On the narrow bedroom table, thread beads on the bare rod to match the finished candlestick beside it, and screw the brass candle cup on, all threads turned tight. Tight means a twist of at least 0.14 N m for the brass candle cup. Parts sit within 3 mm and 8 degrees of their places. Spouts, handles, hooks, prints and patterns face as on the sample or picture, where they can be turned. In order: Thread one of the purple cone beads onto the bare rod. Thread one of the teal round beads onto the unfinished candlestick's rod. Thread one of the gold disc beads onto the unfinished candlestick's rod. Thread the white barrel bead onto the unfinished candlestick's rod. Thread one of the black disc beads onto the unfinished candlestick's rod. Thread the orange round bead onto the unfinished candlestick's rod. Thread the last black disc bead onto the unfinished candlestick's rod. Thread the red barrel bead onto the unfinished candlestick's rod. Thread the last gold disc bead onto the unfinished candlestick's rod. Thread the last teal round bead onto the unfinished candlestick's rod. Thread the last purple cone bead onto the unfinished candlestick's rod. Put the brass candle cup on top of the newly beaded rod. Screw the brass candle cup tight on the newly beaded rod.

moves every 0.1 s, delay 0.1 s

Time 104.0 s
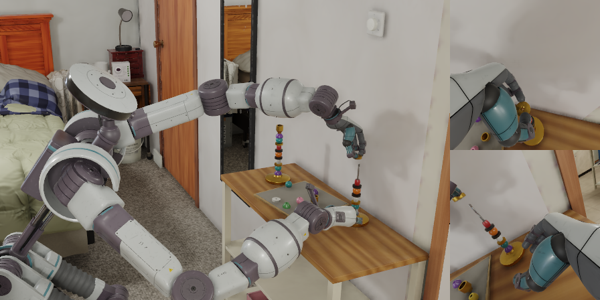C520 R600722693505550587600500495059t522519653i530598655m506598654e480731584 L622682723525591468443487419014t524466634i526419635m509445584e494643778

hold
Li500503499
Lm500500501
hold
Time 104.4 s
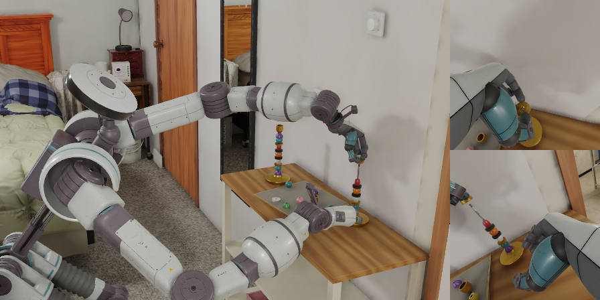C520 R600722694505550587600500495059t522519653i530598655m506598654e480731584 L622684723526591468443487419014t524466634i526419635m509445584e494643778

L500502502
L500503503
L500504502
L500505500
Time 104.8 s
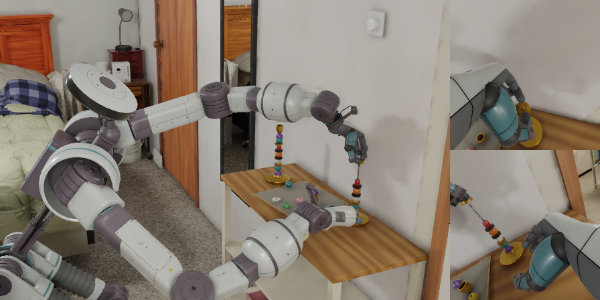C520 R600722694505550587600500495059t522519653i530598655m506598654e480731584 L622685723526591468443487419014t524466634i526419635m509445584e494644779

L500506499
L500505500
L500503500
hold
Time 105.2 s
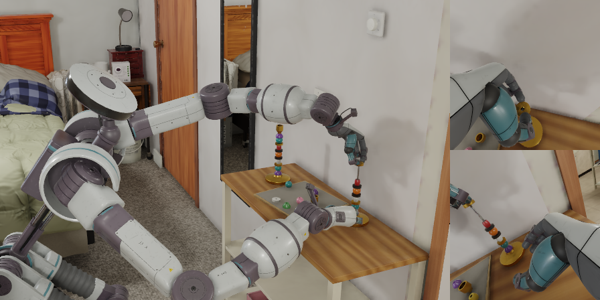C520 R600722694505550587600500495059t522519653i530598655m506598654e480731584 L622687723526591468443487419014t524466634i526419635m509445584e494645779

hold
hold
L499509500
L499518500
L500526500e502509503
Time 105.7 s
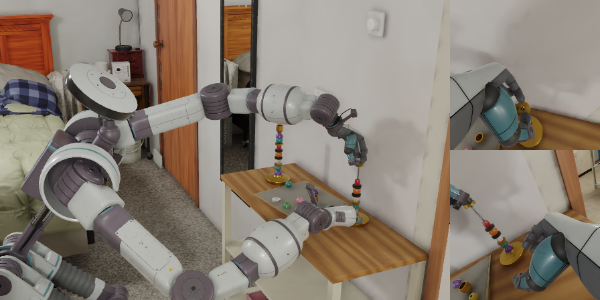C520 R600722694505550587600500495059t522519653i530598655m506598654e480731584 L622690723526591468443487419014t524466634i526419635m509445584e494647780

L500527499e502510503
L500521500e501508503
L500515500t500499499i500502499
L499509500t500499500i500501500
